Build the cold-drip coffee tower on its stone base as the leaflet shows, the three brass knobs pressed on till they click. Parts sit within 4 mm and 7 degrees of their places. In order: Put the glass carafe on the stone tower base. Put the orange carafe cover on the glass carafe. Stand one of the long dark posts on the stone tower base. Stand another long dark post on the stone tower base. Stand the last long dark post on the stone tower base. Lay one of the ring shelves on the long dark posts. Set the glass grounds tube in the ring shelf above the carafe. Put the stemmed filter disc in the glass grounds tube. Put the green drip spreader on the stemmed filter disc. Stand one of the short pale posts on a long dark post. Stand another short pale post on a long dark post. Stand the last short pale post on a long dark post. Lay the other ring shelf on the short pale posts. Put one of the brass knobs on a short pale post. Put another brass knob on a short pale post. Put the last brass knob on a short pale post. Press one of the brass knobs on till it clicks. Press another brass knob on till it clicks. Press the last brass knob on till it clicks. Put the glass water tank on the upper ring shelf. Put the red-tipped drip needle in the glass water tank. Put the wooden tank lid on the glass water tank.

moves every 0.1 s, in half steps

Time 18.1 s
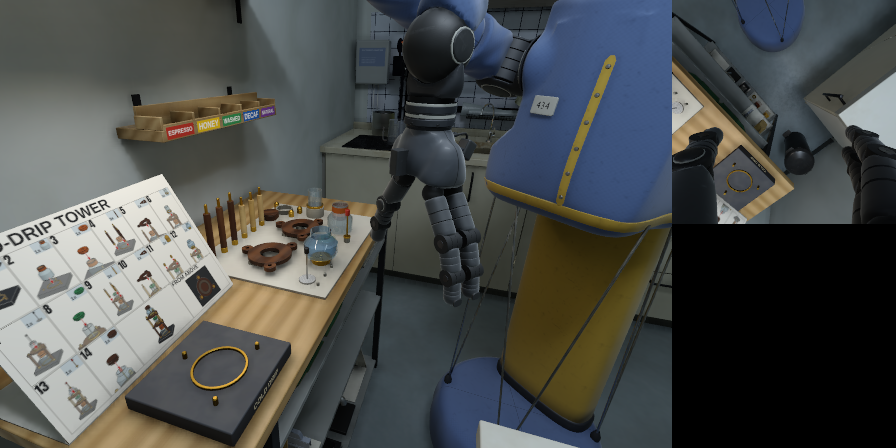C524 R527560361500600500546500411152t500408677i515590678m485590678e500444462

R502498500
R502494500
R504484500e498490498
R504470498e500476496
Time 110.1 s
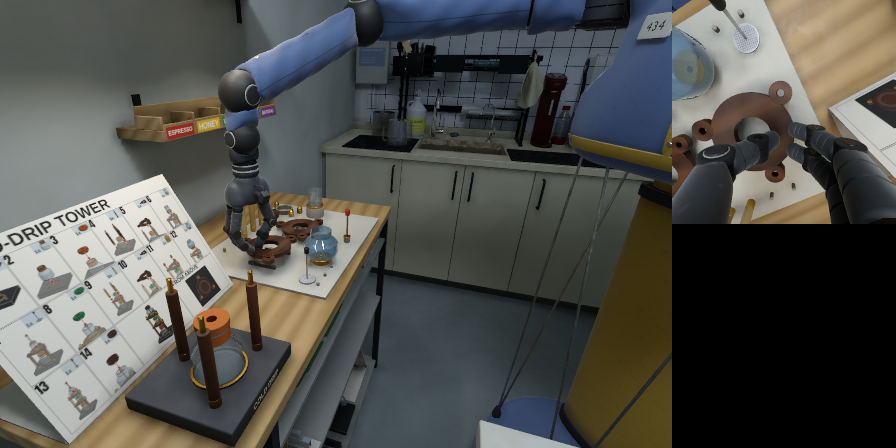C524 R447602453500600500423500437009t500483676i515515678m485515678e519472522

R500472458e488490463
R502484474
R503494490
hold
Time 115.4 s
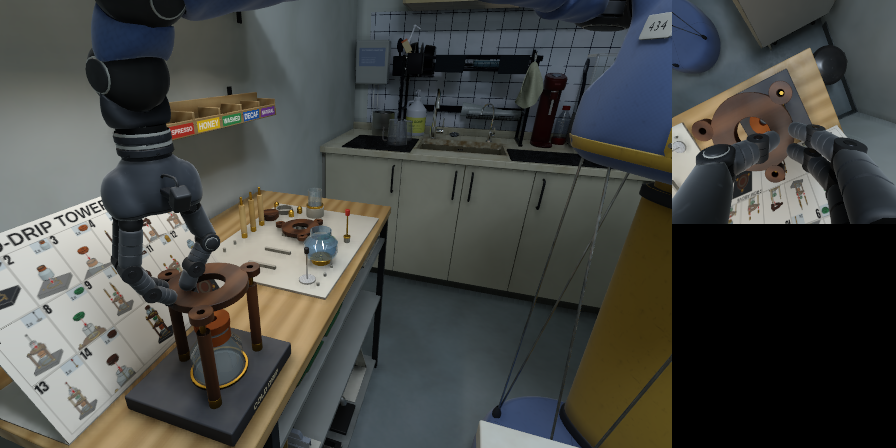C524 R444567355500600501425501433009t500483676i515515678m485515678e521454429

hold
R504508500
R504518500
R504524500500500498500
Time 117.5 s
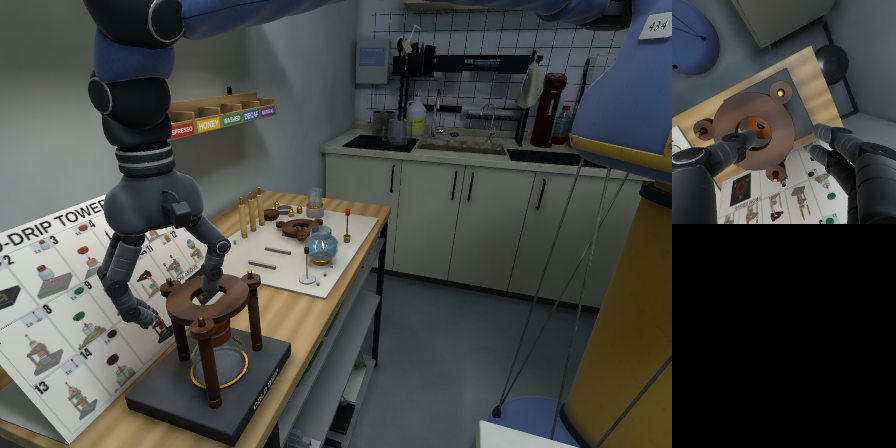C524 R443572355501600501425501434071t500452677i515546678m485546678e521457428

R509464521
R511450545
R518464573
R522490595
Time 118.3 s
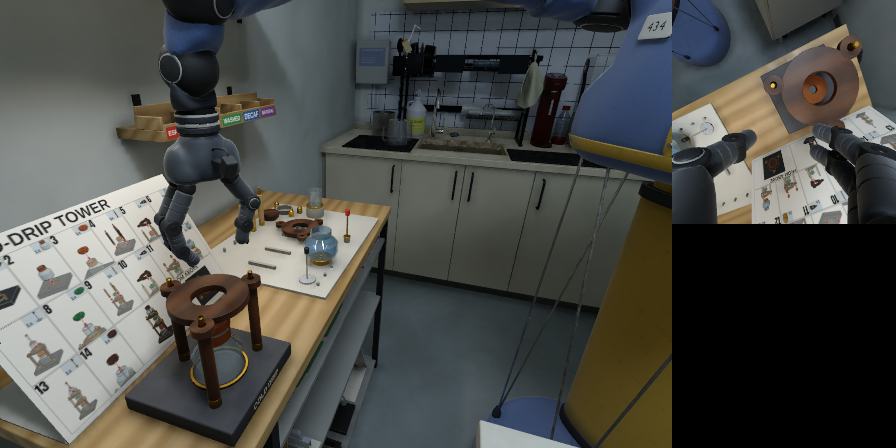C524 R450566386500600500425500433071t500453677i515546678m485546678e513445467

R526504606e498494606
R524506606e502494600
R524504606e506496599
R522504605e509502595
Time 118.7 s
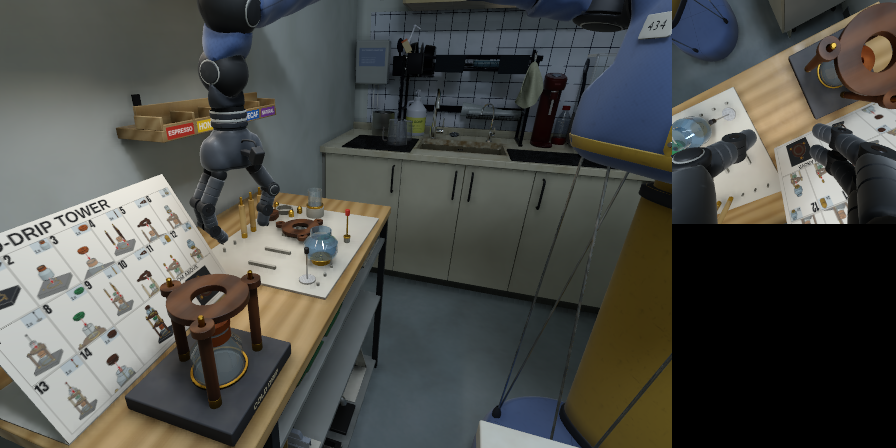C524 R455568408500600500425500433071t500453677i515546678m485546678e514442491

R522502605500498500500e513500595
R524504604e517498593
R526504604
R524502606
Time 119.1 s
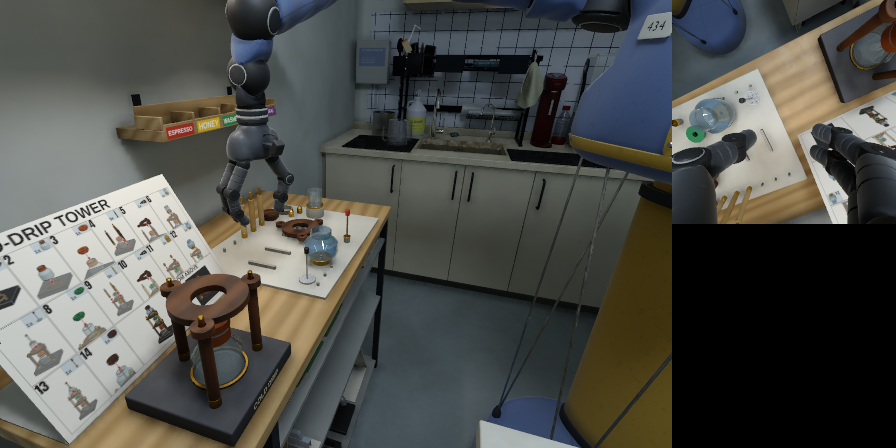C524 R460569430500600500426500433071t500453677i515546678m485546678e518441512

R522502605
R524504606e527502582
R524504606e531500582
R524502604e533502580
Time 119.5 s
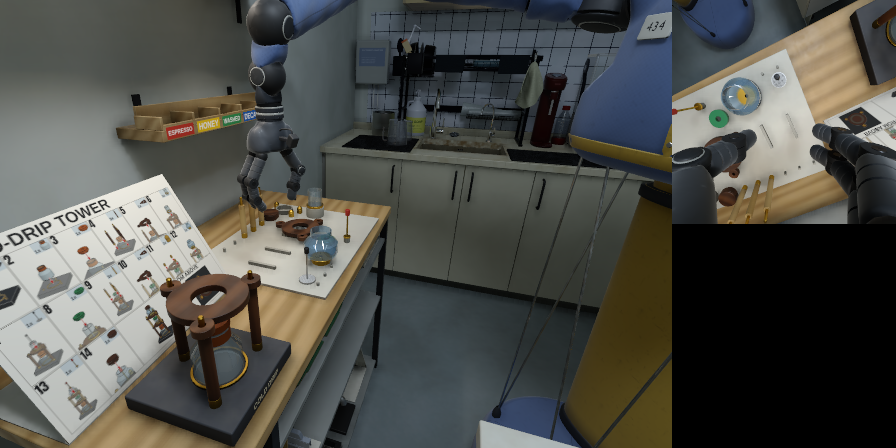C524 R464570453500600500426500433071t500453677i515546678m485546678e525441532

R524504604e537506582
R522502603e540504578
R522504605
R524504606502498500500
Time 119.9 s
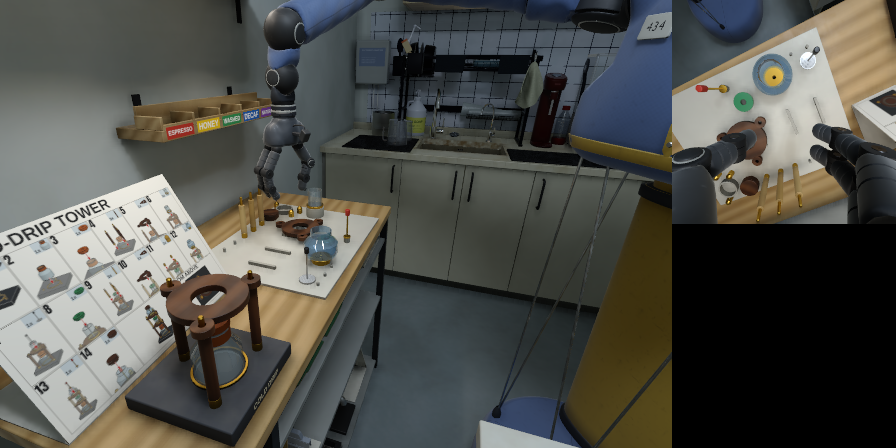C524 R468572473500600500426500433071t500453677i515546678m485546678e534441550

R524504606e546508573
R524502604e546506567
R524502604e548508565
R524504606e552514567
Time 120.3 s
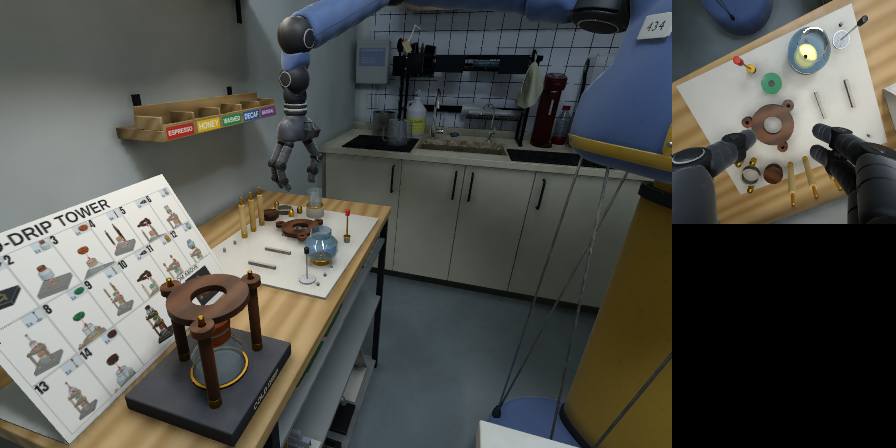C524 R474573498500600500427500432071t500453677i515546678m485546678e545442566

R522502605e554514565
R522502603e556528565
R524504604e558540565
R524506606e559532560
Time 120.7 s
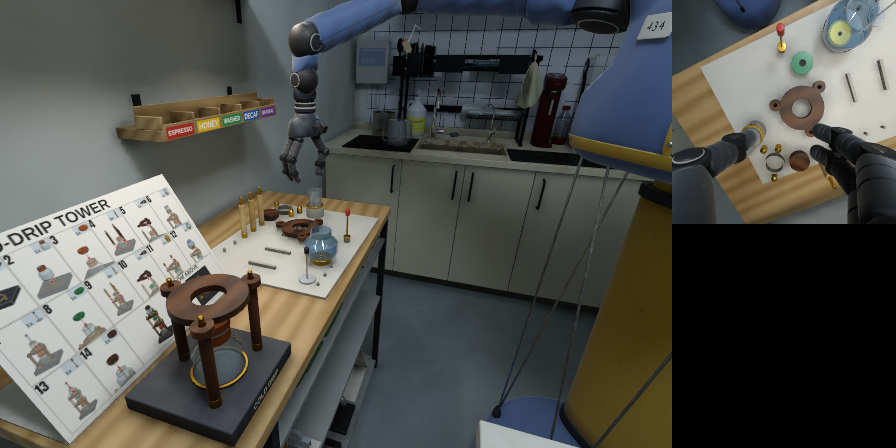C524 R477574517500600500427500432071t500453677i515546678m485546678e558447580

R522506605502498500500
R522510597
R518524569
R512544539
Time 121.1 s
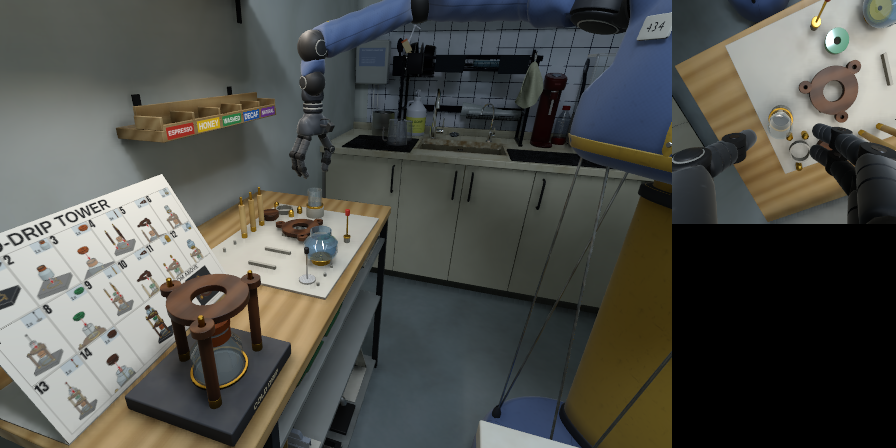C524 R482577539500600500427500431071t500453677i515546678m485546678e569451590

R505544514
R502532504e496528500
R502514498
hold
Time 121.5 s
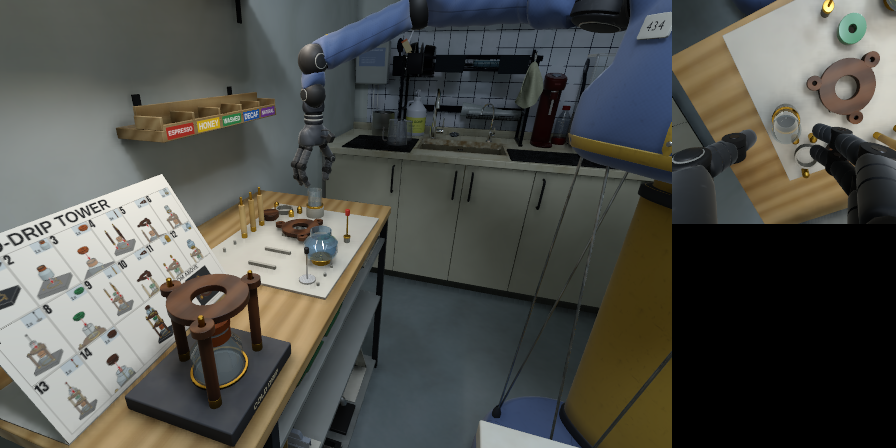C524 R482586542500600501427501431071t500453677i515546678m485546678e569456590

hold
hold
hold
hold
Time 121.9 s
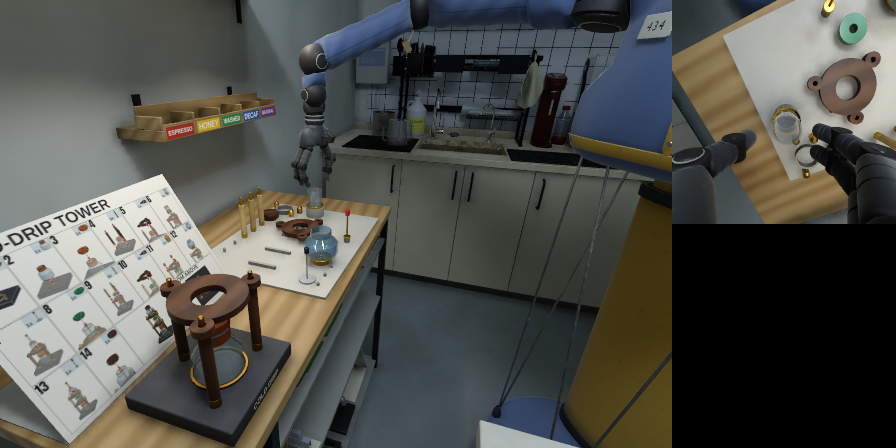C524 R483586542500600501427501431071t500453677i515546678m485546678e569456590

hold
hold
R500496496
hold
hold
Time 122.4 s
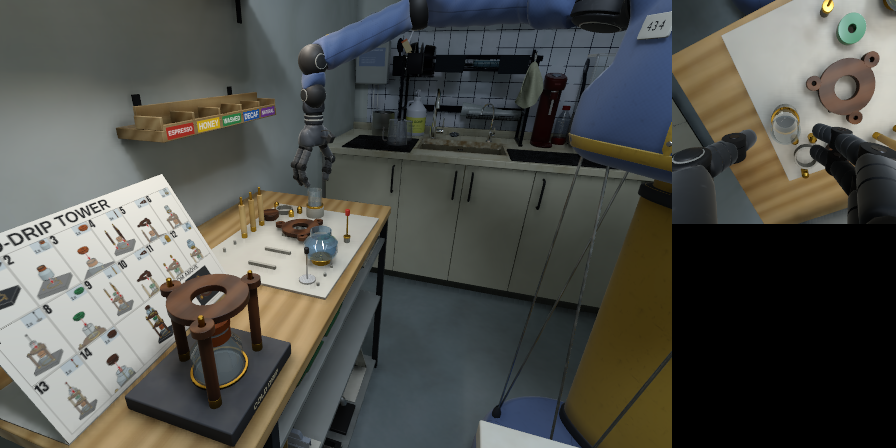C524 R482586542500600501427501431071t500453677i515546678m485546678e568456590

hold
R502508498498500500500t500505500i500495500m500495500
R502520496
R502532496t500505500i500495500m500495500
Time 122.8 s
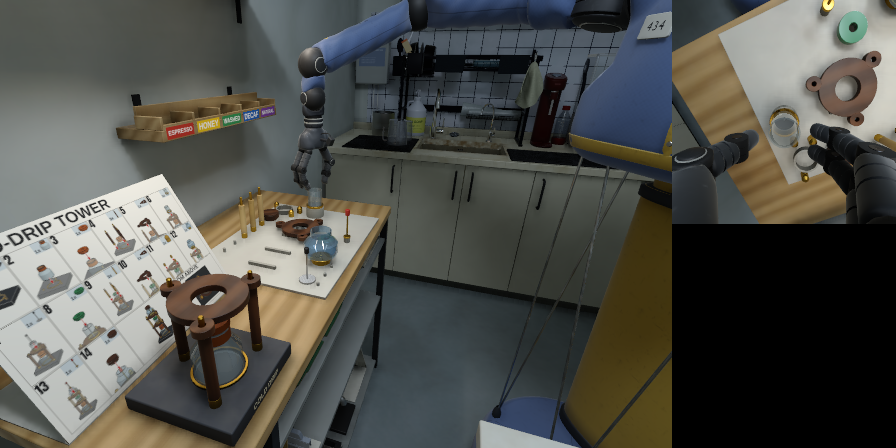C524 R482588542500600500427500431065t500456677i515543678m485543678e568457590

R502536498t500505500i500495500m500495500
R502538498t500505500i500495500m500495500
R502532498t500505500i500495500m500495500
R502518498t500505500i500495500m500495500
